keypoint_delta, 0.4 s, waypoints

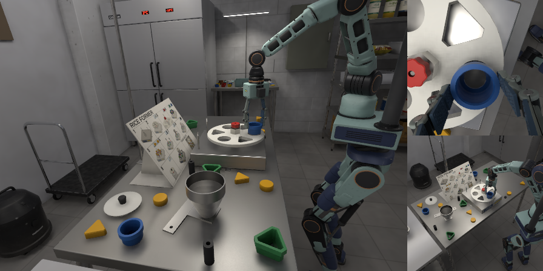R 218 333 933, 0 100 0, 95 0 31, 70. Base. Camera 502, -2 38 92, 100 6 0

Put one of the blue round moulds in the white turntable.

R500509499508501504490501498
